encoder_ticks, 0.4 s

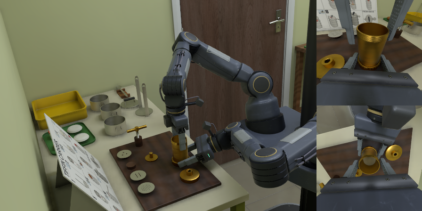R joints 17 49 58 91 -57 82 -118, 485 -97 102, 0 0 -100, 13 99 0, 67. L joints 13 86 55 121 13 -79 99, 482 -96 30, 84 -39 -39, -42 -91 0, 67. Torso joints 456. Base. Camera 933 917 786, -32 -84 -43, -91 40 -10
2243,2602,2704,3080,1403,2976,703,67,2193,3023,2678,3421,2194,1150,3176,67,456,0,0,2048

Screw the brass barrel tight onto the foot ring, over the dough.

2248,2608,2714,3080,1396,2983,618,47,2194,3025,2678,3420,2198,1152,3177,56,456,0,0,2048
